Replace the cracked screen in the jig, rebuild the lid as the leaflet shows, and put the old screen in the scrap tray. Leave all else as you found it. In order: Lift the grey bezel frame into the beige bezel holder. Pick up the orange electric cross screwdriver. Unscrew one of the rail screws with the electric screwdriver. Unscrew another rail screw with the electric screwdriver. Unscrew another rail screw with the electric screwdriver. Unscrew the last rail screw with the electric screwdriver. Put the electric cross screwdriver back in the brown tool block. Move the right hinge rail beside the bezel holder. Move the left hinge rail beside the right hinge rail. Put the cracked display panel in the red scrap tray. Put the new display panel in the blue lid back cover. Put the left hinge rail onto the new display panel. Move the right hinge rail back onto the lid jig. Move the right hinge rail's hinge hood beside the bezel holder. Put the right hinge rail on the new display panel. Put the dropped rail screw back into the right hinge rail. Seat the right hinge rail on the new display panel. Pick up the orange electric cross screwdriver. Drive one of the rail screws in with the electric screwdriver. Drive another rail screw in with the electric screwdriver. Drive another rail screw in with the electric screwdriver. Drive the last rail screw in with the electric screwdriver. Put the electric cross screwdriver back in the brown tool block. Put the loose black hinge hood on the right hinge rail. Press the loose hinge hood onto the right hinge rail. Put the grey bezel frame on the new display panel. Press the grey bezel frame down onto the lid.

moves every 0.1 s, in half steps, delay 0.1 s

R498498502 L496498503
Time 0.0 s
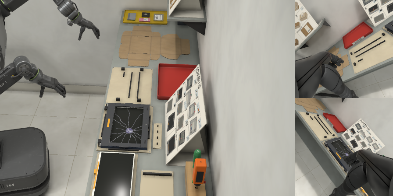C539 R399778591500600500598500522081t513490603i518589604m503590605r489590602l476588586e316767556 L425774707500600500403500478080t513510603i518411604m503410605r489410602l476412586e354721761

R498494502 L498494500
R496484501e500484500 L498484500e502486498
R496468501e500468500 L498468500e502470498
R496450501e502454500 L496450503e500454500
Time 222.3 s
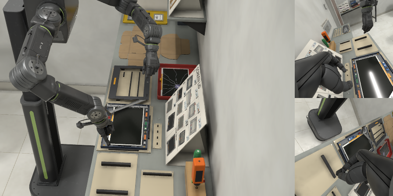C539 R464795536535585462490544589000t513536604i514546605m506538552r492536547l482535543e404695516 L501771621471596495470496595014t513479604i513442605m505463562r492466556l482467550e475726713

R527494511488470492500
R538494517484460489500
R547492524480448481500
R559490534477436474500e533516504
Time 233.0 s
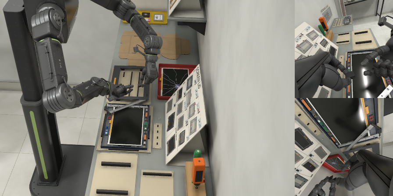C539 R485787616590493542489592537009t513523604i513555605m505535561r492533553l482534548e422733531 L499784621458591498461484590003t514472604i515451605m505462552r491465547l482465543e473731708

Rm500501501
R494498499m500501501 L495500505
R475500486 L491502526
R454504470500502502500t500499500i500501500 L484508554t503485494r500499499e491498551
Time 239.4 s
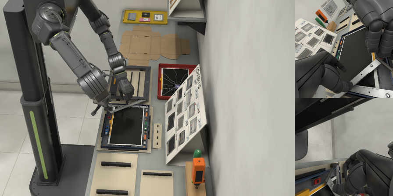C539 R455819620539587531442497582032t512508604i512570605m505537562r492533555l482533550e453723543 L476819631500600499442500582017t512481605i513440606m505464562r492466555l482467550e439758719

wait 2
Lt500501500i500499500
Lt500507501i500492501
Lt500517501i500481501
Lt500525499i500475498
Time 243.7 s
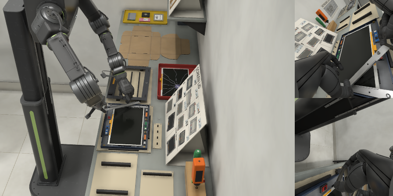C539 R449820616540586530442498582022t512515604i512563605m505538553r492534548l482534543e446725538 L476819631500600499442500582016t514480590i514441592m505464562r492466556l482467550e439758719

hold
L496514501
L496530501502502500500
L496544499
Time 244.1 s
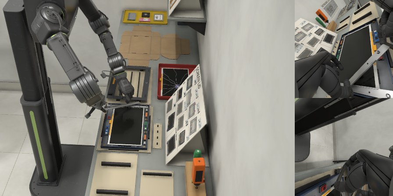C539 R449820616540587530442498582022t512515604i512563605m505538553r492534548l482534543e446725538 L476819631500600499442501582016t514480590i514441592m505464562r492466556l482467550e438758719

L496546499
L496542501
L496534501
L498522500
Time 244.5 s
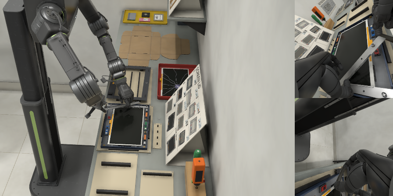C539 R449820616540586530442498582022t512515604i512563605m505538553r492534548l482534543e446725538 L476828630500600500443500582016t514480590i514441592m505464562r492466556l482467550e437760715

L498512502
hold
Lt500497500i500503500
Lt500495500i500505500
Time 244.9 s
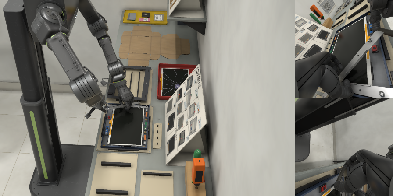C539 R449820616540586530442498582022t512515604i512563605m505538553r492534548l482534543e446725538 L476830630500600500443500582016t514480590i514441592m505464562r492466556l482467550e437760715

Li501505500
Li501505500
Li501504500
Lt500498500i500503500
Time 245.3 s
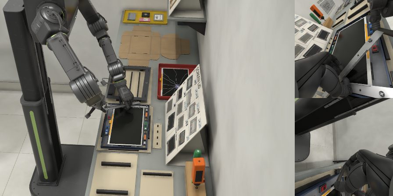C539 R449820616540586530442498582022t512515604i512563605m505538553r492534548l482534543e446725538 L476830630500600500443500582009t514476590i515446592m505464562r492466556l482467550e437760715

hold
Lt501497500
Rt500523494r500501499l500501500 Lt501499499i501503499r500500499l500500499
Lt501494497i501508496m500500498r500500498l500500498
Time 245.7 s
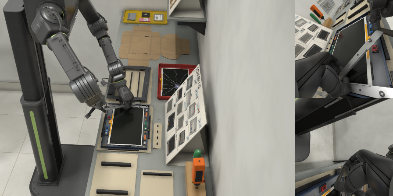C539 R449820616540586530443498582022t513515604i512563605m505538553r492534548l482534543e446725538 L476830630500600500443500582005t514474591i515448592m505464562r492466556l482467550e437760715

Lt501490495i502512494m500500497
Lr500500497l501500498
L498496500t500503502i499494503m500500502r500500501l500500501
R498496502 L498488502t499505503m500500502
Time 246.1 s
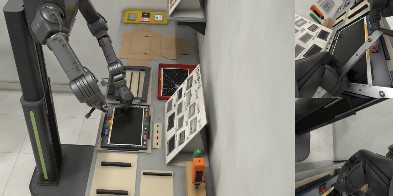C539 R449820616540586530443498582022t512515604i512563605m505538553r492535547l482535543e446725538 L476830630500600500443500582000t515467588i516457588m505464560r492466553l482467548e437760715

R498494502 L500482502m500500502
R498494502 L500484502m500500501r500500501
hold
hold
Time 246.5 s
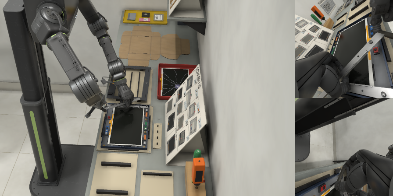C539 R449819616540587530443498582022t511515604i512563605m505538553r492535547l482535543e446725537 L476828630500600500443500582003t515472590i515450591m505464562r492466555l482467550e437760715

hold
R498496500 L498490502
R498492500 L498480502
L498472502
L500472502
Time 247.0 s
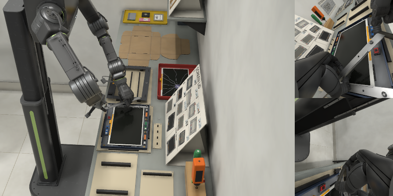C539 R449819616540586530442498582022t511515604i512563605m505538553r492535547l482535543e445724537 L476827630500600501443500582003t514472590i515449591m505464562r492466555l482467550e437760716

L500480502
hold
L498496502
hold
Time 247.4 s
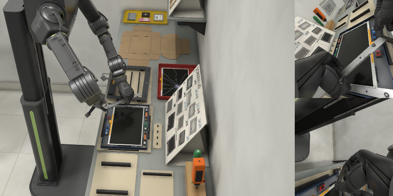C539 R449818616540586530442498582022t511515604i512563605m505538553r492535547l482535543e445724537 L476823630500600500443500582003t514472590i515449591m505464562r492466555l482467550e438759717

hold
hold
Rt503523494r500501500l500501499
R496500503
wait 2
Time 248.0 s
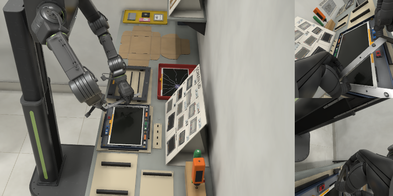C539 R449818616540586530442498582022t511515604i512563605m505538553r492536547l482536542e445724537 L476823631500600500443500582003t514472590i515449591m505464562r492466555l482467550e438759717

hold
R500498508500508500500 L506498499498508500500
R503498516500518500500 L513498495498518500500
R506498521500526500500 L519498492500526500500t501499500
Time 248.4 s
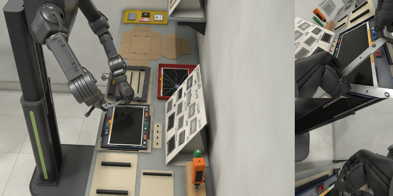C539 R449818618541587529446498584022t512515604i512563605m505538553r492536547l482536542e442726536 L477823630500600500446500584003t514472590i515449591m505464562r492466555l482467550e440758717

R508498521500528500500 L521498492500528500500
R510498521500530500500 L523498492500530500500
R512498520500530498500 L523498494500530500500
R514500522500530498500 L523498494500530500500
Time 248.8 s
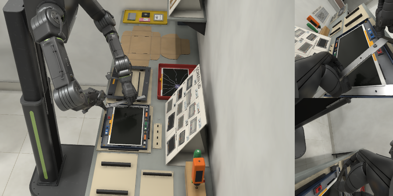C539 R451818621545587521460498592022t512515604i512563605m505538553r492536547l482536542e427735534 L481823629500600500462500592002t515472590i515449591m505464562r492466555l482467550e449754716

R517500523500530498500 L523498492500530500500t499500500
R519498523500532498500 L523498492500530500500
R519498525500532498500 L523498492500530500500
R519498525502532498500 L523498494500530500500
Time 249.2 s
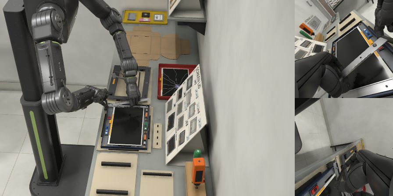C539 R454818624548587514475498597022t512515604i512563605m505538553r492536547l482536542e418741536 L485823627500600500477500597002t515472590i515449591m505464562r492466555l482467550e455750714

R521498527502532498500 L523496492500530500500
R523498526500532500500 L523498494500528500500
R523498526500530500500 L523496492500528500500
R523498524500528498500 L521498494500526500500
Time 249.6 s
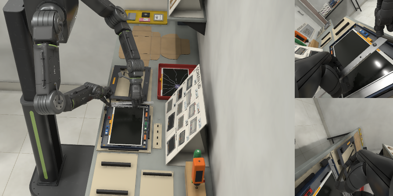C539 R459818628549587504495498600022t512515604i512563605m505538553r492536547l482536542e407750544 L490823626501600500496500600002t514472590i515449591m505464562r492466555l482467550e463744708

R520498521500524498500 L517498495498524500500e515488471
R513500514500518498500 L511498496498516500500e510492480
Le506494489
hold
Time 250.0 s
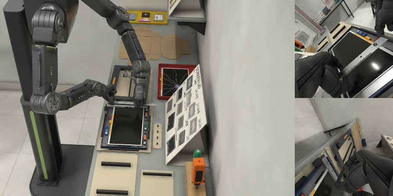C539 R462818630550587499506498600022t512515604i512563605m505538553r492536547l482536542e403754549 L492823625500600500507500600002t514472590i515449591m505464562r492466555l482467550e465743704

R498498502
hold
hold
B500497500
B501489500
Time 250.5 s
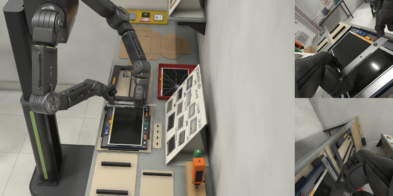C539 R462818631550586498507498600022t512515604i512563605m505538553r492536547l482536542e402754549 L492823624500600500507500600002t514472590i515449591m505464562r492466555l482467550e465742703

Rt500523494 B501477500
B502466500
B503456500
B503448500
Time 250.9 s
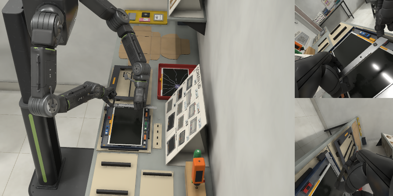C539 R462818620550586498507498600022t511515604i512563605m505538553r492536547l482536542e402754536 L492823614500600499507501600002t514472591i515449591m505464562r492466555l482467550e465743690

B503443500
B503441500
B504441500
B503444500
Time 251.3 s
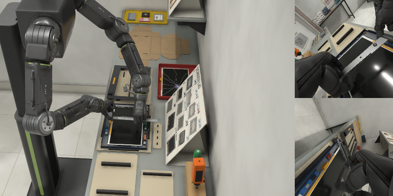C539 R463818595550586498507498600022t511515604i512563605m505538553r492536547l482536542e403754511 L493823589500600500507500600002t514472591i515449591m505464562r492466555l482467550e466742665

B503450500
Lt501501500 B502459500
B502469500
B501481500
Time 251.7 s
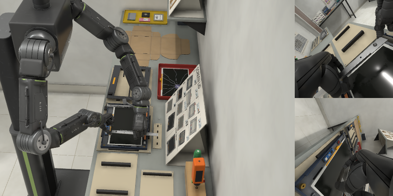C539 R463818576550586499507497600022t511515604i512563605m505538553r492536547l482536542e403754496 L493823570500600500507500600003t514472591i515449591m505464562r492466555l482467550e466742650

Rt502522494 B501492500
hold
Lt500499500
L498498500t499499500
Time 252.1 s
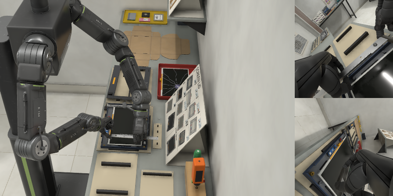C539 R463818572550586498507498600022t511515604i512563605m505538553r492536547l482536542e403755492 L493823566500600500507500600004t515473591i515449591m505464562r492466555l482467550e466742646

hold
hold
hold
hold
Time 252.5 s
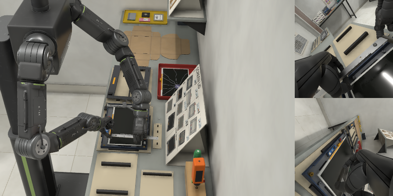C539 R463818572550586498507498600022t511515604i512563605m505538553r492536547l482536542e403754491 L493823566500600500507500600003t514472591i515449591m505464562r492466555l482467550e466742645

hold
L498500502t500499499
L496502501
R496498501 L496504501
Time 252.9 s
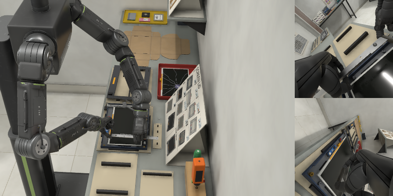C539 R463818572550586498507498600022t511515604i512563605m505538553r492536547l482536542e403754491 L493823566500600500507500600003t514472591i515449591m505464562r492466555l482467550e466742645

R494496503t503522495 L494506501
R494496503 L493508503
R494494503 L493510503
R493494503 L491514504t500501500
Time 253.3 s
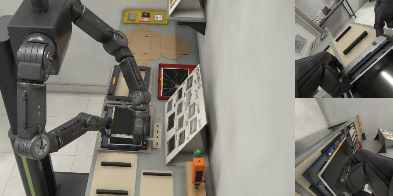C539 R463818572550586498507498600023t512515604i512563605m505538553r492536547l482536542e403754491 L493824566500600500507500600002t514471590i515449591m505464562r492466555l482467550e465743645

R493494503 L491514504
R493494503 L491514504
R493494503 L493514503
R493494503 L493514503
